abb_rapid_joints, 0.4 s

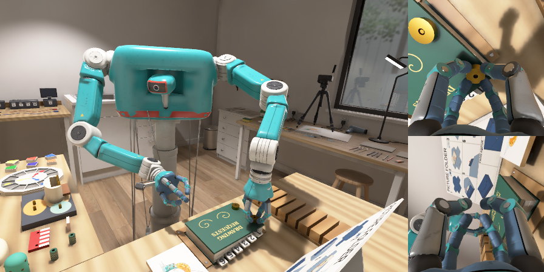R joints 29 12 -68 77 -73 -39 -31, 499 38 109, 88 48 -3, -33 55 -77, 20, tips 0 -17 123, 17 0 123, 0 17 123, -17 0 123. L joints 67 36 -86 58 87 -65 -28, 549 254 56, 0 0 -100, -45 90 0, 20, tips 0 17 122, 17 0 123, 0 -17 123, -16 0 123. Torso joints 558. Base. Camera 1086 -28 477, -94 20 -29, 19 98 5
T_ROB_R: MoveAbsJ [28.7,12.3,-68.1,76.9,-72.7,-39.1,-31.2], vmax, fine, tool0;
T_ROB_R: g_MoveTo 20.4;
T_ROB_R: Set_thumb [0.0,-16.9,123.3];
T_ROB_R: Set_index [16.7,0.0,122.9];
T_ROB_R: Set_middle [0.0,16.9,123.3];
T_ROB_R: Set_ring [-16.7,0.0,122.8];
T_ROB_L: MoveAbsJ [66.8,35.7,-85.7,57.7,87.1,-65.0,-27.8], vmax, fine, tool0;
T_ROB_L: g_MoveTo 20.3;
T_ROB_L: Set_thumb [0.0,16.8,122.3];
T_ROB_L: Set_index [17.3,0.0,123.2];
T_ROB_L: Set_middle [0.0,-16.9,122.7];
T_ROB_L: Set_ring [-16.3,0.0,122.7];
Set_torso [557.6];
Set_base [0.0,0.0,0.0];

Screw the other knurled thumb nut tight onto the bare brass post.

T_ROB_R: MoveAbsJ [28.6,12.3,-68.1,76.9,-72.7,-39.1,-31.2], vmax, fine, tool0;
T_ROB_R: g_MoveTo 20.0;
T_ROB_R: Set_thumb [0.0,-17.0,122.9];
T_ROB_R: Set_index [16.8,0.0,122.9];
T_ROB_R: Set_middle [0.0,16.5,122.7];
T_ROB_R: Set_ring [-16.9,0.0,122.7];
T_ROB_L: MoveAbsJ [67.0,35.9,-86.1,58.0,87.3,-64.8,-81.0], vmax, fine, tool0;
T_ROB_L: g_MoveTo 5.3;
T_ROB_L: Set_thumb [0.0,7.4,117.5];
T_ROB_L: Set_index [0.1,0.0,114.8];
T_ROB_L: Set_middle [0.0,-0.9,114.7];
T_ROB_L: Set_ring [-0.4,0.0,114.0];
